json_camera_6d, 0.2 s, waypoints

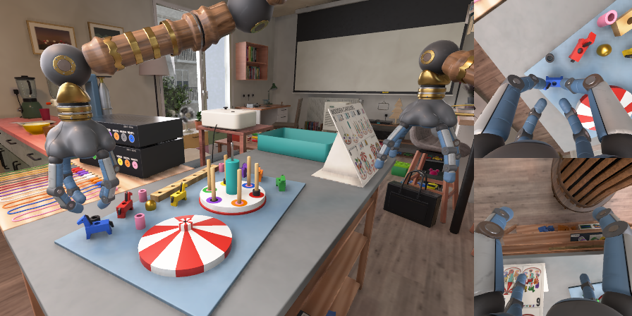R 518 14 714, 1 96 28, -100 2 -3, 195, tips 0 -110 179, 109 0 179, 0 109 179, -109 0 179. L -331 93 564, 0 96 28, 35 -27 90, 47, tips 0 33 179, 33 0 179, 0 -33 179, -32 0 178. Base. Camera 346, 0 -96 -28
{"right": {"position": [0.518, 0.014, 0.714], "rotation": [0.029, 0.278, -0.960, -1.000, 0.015, -0.026], "gripper": 0.195, "thumb": [0.000, -0.110, 0.179], "index": [0.109, 0.000, 0.179], "middle": [0.000, 0.109, 0.179], "ring": [-0.109, 0.000, 0.179]}, "left": {"position": [-0.331, 0.093, 0.564], "rotation": [-0.937, -0.100, 0.335, 0.349, -0.266, 0.898], "gripper": 0.047, "thumb": [0.000, 0.033, 0.179], "index": [0.033, 0.000, 0.179], "middle": [0.000, -0.033, 0.179], "ring": [-0.032, 0.000, 0.178]}, "base": [0.000, 0.000, 0.000]}

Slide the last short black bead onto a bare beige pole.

{"right": {"position": [0.518, 0.014, 0.714], "rotation": [0.029, 0.279, -0.960, -1.000, 0.014, -0.026], "gripper": 0.195, "thumb": [0.000, -0.110, 0.179], "index": [0.109, 0.000, 0.179], "middle": [0.000, 0.109, 0.179], "ring": [-0.109, 0.000, 0.179]}, "left": {"position": [-0.359, 0.103, 0.610], "rotation": [-0.934, -0.090, 0.346, 0.357, -0.261, 0.897], "gripper": 0.047, "thumb": [0.000, 0.032, 0.179], "index": [0.033, 0.000, 0.179], "middle": [-0.001, -0.033, 0.179], "ring": [-0.033, 0.000, 0.178]}, "base": [-0.001, 0.000, 0.000]}
